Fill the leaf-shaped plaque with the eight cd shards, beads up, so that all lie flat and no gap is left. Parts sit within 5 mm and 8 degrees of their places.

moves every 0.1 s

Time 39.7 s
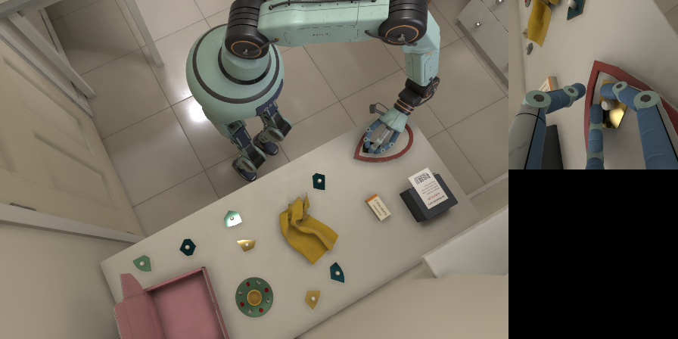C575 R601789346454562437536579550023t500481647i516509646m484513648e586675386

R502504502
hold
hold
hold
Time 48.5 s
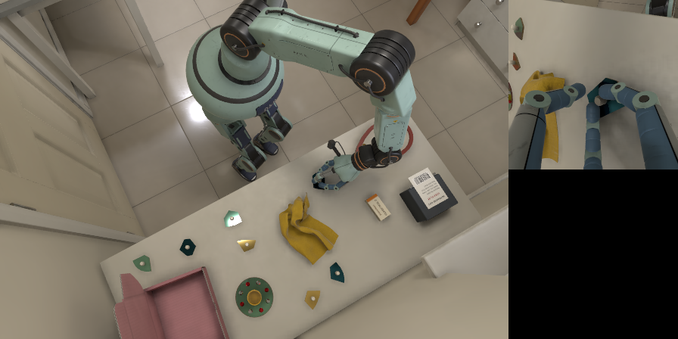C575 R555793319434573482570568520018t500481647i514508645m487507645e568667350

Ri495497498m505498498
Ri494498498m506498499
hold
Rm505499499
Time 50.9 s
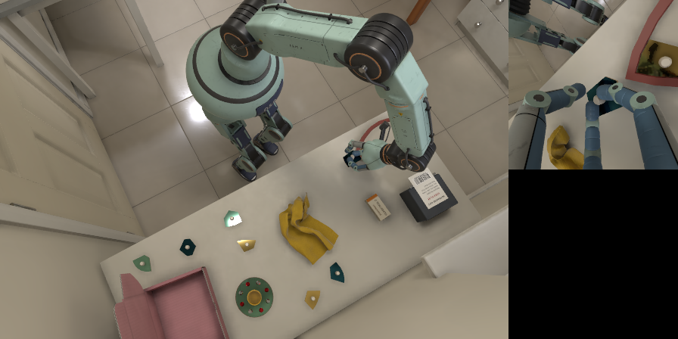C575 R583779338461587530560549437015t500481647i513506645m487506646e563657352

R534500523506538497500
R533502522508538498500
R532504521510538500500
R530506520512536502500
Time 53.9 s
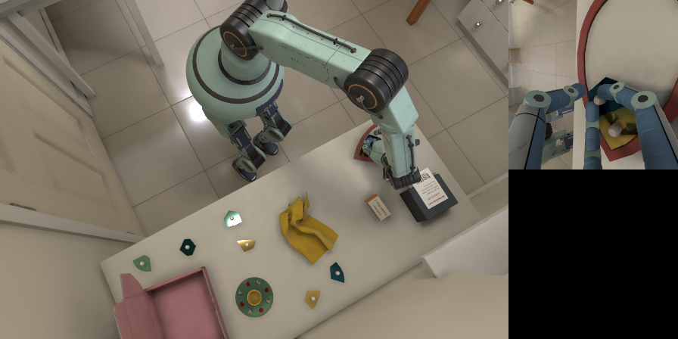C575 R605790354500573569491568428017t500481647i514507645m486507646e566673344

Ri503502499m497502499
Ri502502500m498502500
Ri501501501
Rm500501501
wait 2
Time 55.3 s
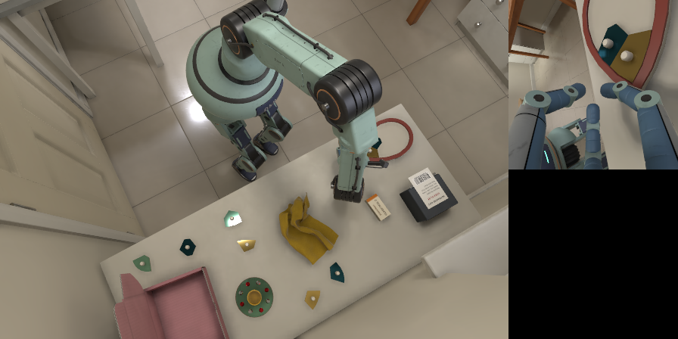C575 R582782345536560571462579452022t500481647i517509646m483509646e548664332

R440497478511536500500
R441499480510536501500
R442500481509537501500
R442500481507537501500
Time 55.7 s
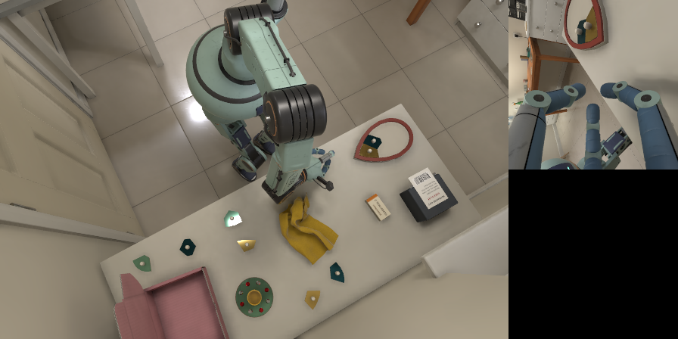C575 R558781335571552548445583492022t500481647i517509646m483509646e521663320

R443500481505537501500
R443500481504537501500
R442501480503537501500
R442502480501536502500
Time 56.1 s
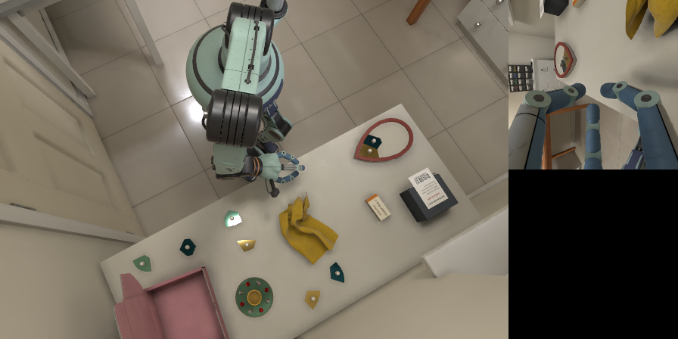C575 R533781324586551505450582527022t500481647i517509646m483509646e492662317

R442502479500535503500
R443501479498533504500
R444502479497530506500
R443503479496528508500
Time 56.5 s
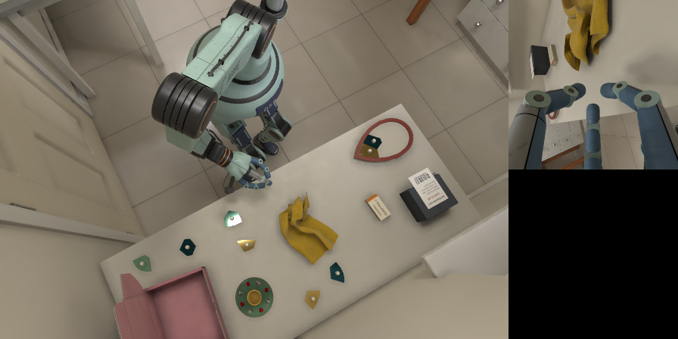C575 R507782314575556464462580546022t500481647i517509646m483509646e469661324

R444503478495526509500
R445504478494523510500
R449505479494520510500
R459505482495516509500
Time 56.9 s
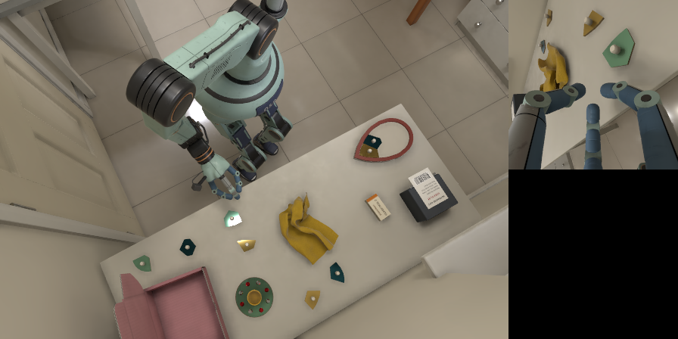C575 R483784304550560438468580551022t500481647i517509646m483509646e457660330

R471505487497511508500
R483505491499506505500
R492504495
R497502498499501501500
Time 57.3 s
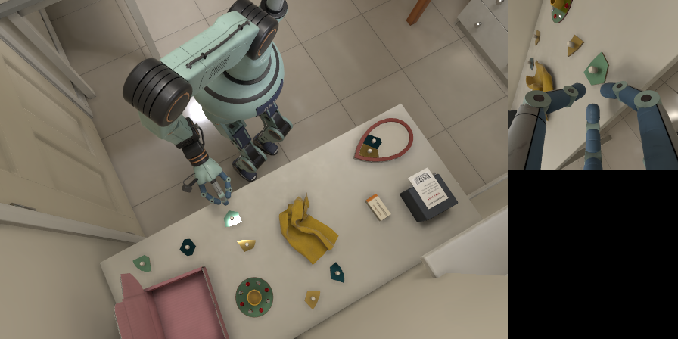C575 R477786301542562433468579553022t500481647i517509646m483509646e455661330

hold
hold
R504501493500499500500
R508503484
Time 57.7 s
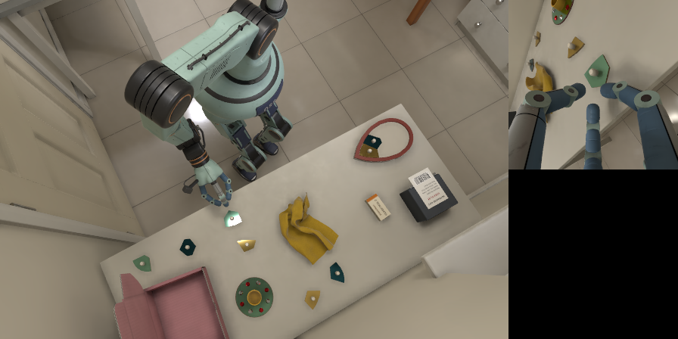C575 R477786299541561433467579552022t500481647i517509646m483509646e456661330

R513506473501498500500
R516510467501497500500
R513512473500497499500
R507512484
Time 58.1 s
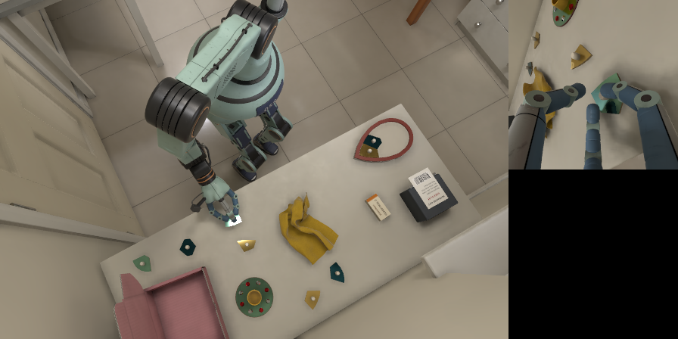C575 R483791287545562435466579551022t500481647i517509646m483509646e464665323

R502509493
R500506499
R500503500
hold
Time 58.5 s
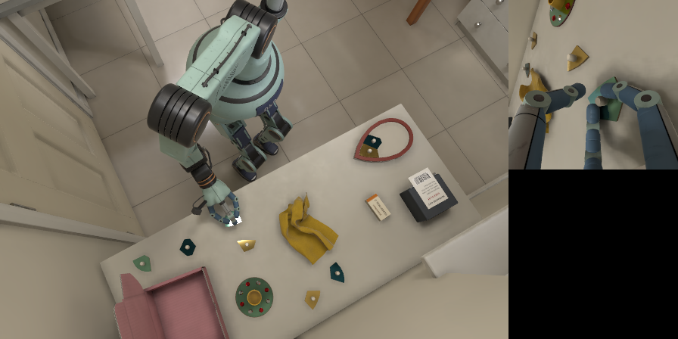C575 R483793286545562435466579551022t500481647i517509646m483509646e465668321

hold
hold
hold
R499500501
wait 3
Ri494497499m506497498
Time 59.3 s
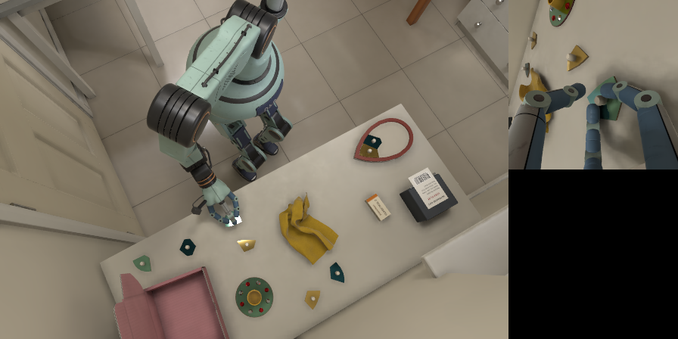C575 R483793287544562435466579551022t500481647i517509646m483509646e465668321

hold
hold
Ri494497498m505497498
Ri493497497m506497498
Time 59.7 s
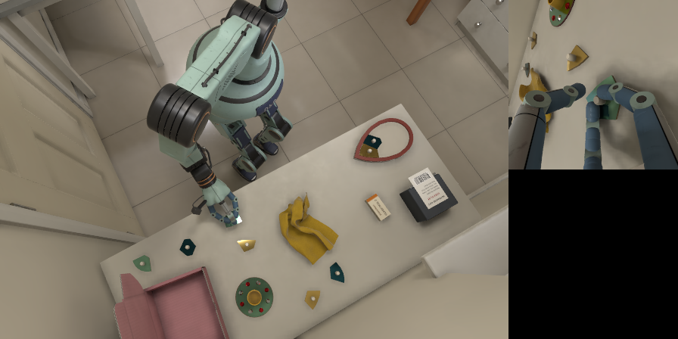C575 R483793287544562435466579551016t500481647i513506646m487506645e465668321

Ri493498497
Rm505499498
hold
hold
R500493500
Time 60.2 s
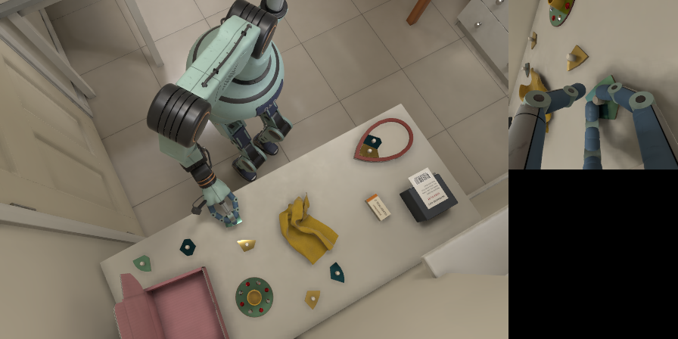C575 R483793287544562435466579551015t500481647i512505645m487506645e465668321

R500485500
R500480500
R500479501
R500486500
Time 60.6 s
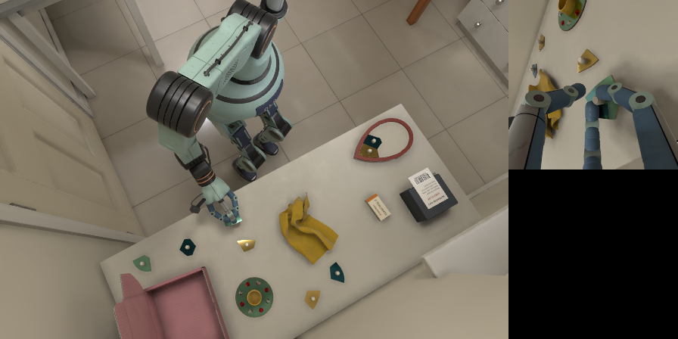C575 R483785287544562435466579551015t500481647i512505645m487506645e466660325

hold
hold
hold
R502501505499495500500
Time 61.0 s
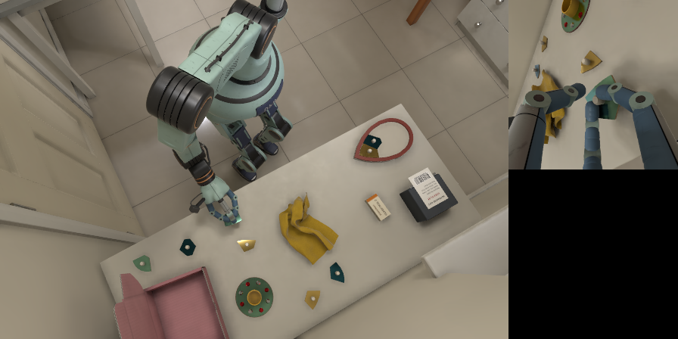C575 R483784287545561435465579551015t500481647i512505645m487506645e467659326

R506501510498488499500
R513501516496477498500
R519502521495468498500
R523502523494463499500
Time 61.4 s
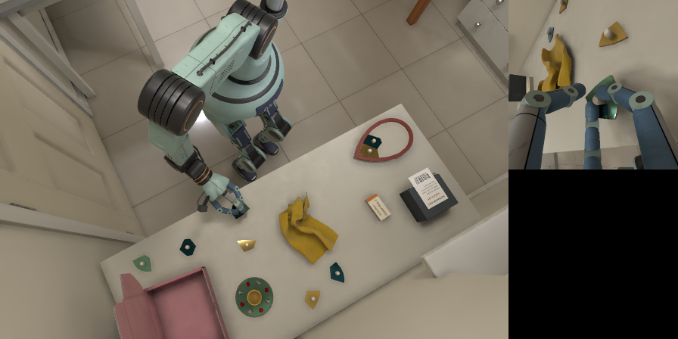C575 R490785295568557453452582530015t500481647i512505645m487506645e462662326

R525501521494461499500
R526501519494460500500
R525500518494460502500
R525500516495460503500
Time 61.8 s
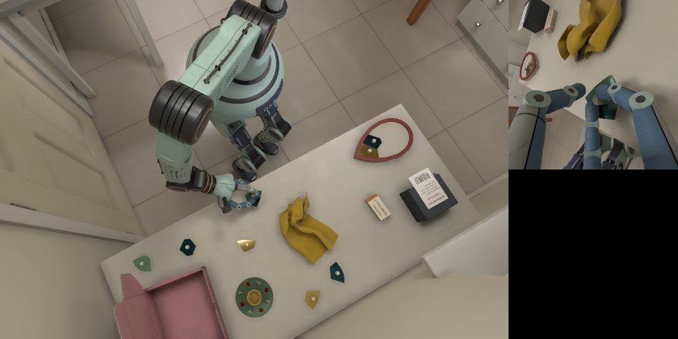C575 R502784305583555494445583490015t500481647i512505645m487506645e466665322

R525499514495461503500
R526499513496461503500
R526499513496461504500
R526499513496461505500
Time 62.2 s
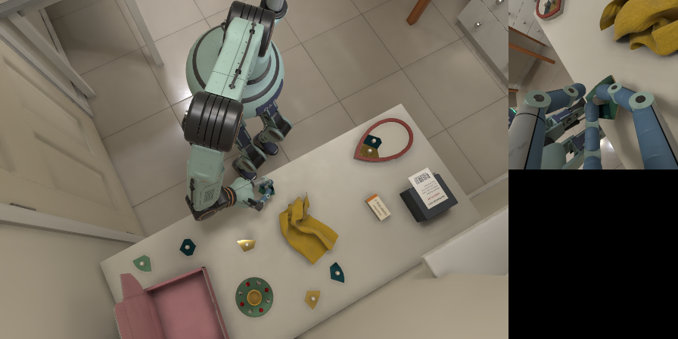C575 R513784312571560537457578454015t500481647i512505645m487506645e482665317

R526498512496462505500
R527498512497461505500
R527498512497461505500
R528499512497462505500
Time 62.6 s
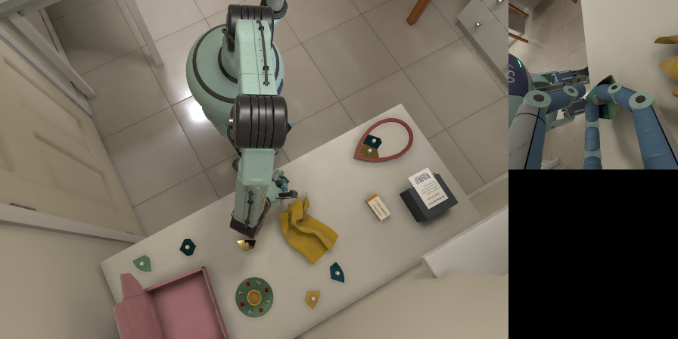C575 R522784318540566563482573434015t500481647i512505645m487506645e504664317

R528498512497462505500
R528498512497462505500
R528498513497462506500
R529498513497462506500
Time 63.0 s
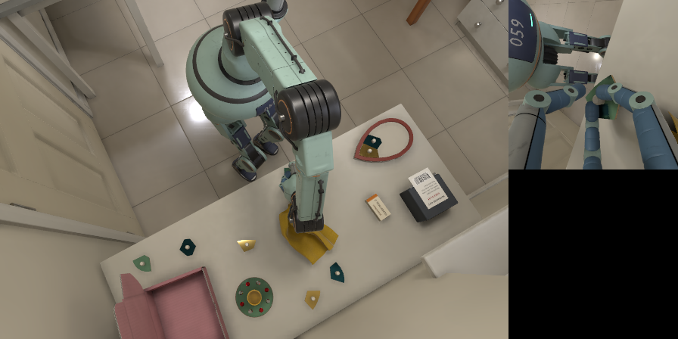C575 R534783324488572569521570431015t500481647i512505645m487506645e528663322

R529498513497462505500
R530499513497461505500
R530499514496462505500
R530498514496462505500
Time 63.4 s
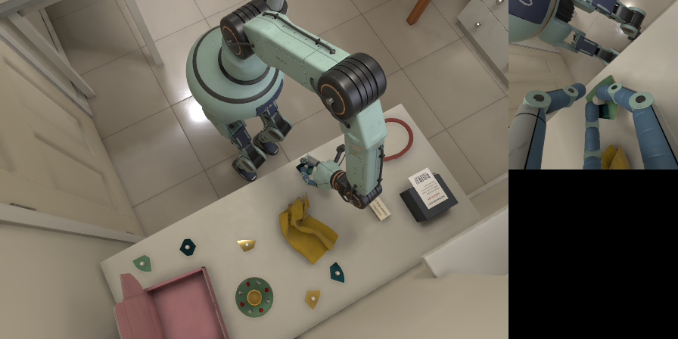C575 R545783329448572546552569450015t500481647i512505645m487506645e549662335

R529498514496462505500
R529498514496461505500
R529498515496461505500
R529498514496462504500
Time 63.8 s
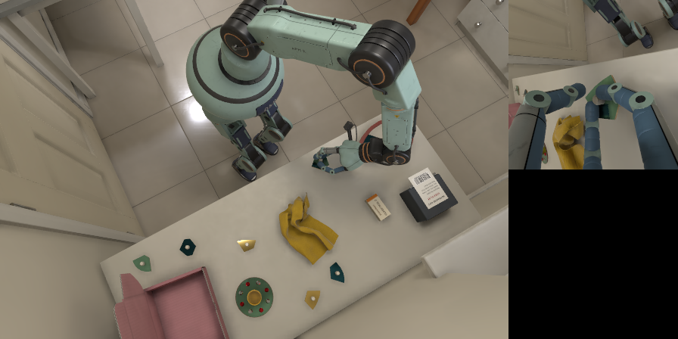C575 R557782334428569503567572482015t500481647i512505645m487506645e566662352

R530499514497462504500
R530498514497462504500
R530498514497461504500
R530498513497461504500
